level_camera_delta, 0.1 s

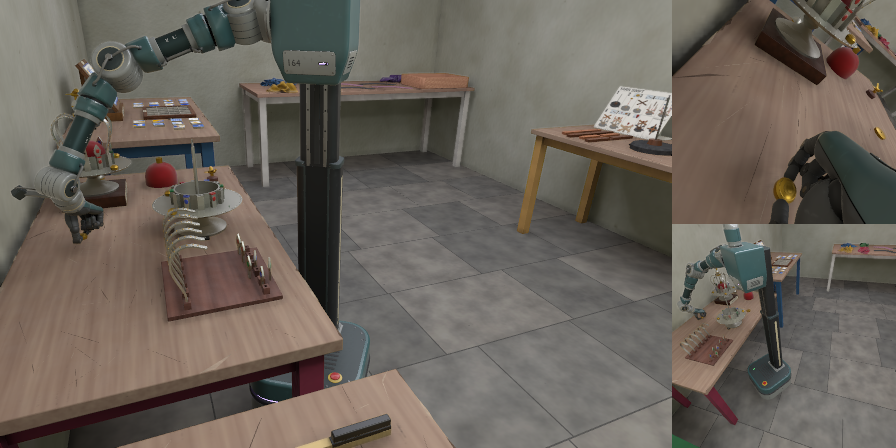R -677 554 1110, 0 100 -1, -11 1 99, 10, tips 18 30 106, 18 64 108, 6 45 63, -10 42 56, -22 41 51. Base. Camera 1308, 1 40 92, 100 -3 0

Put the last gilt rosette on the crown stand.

R506497499500501500490t500505498i501494498m500500500r500501500l500500500 B500500500
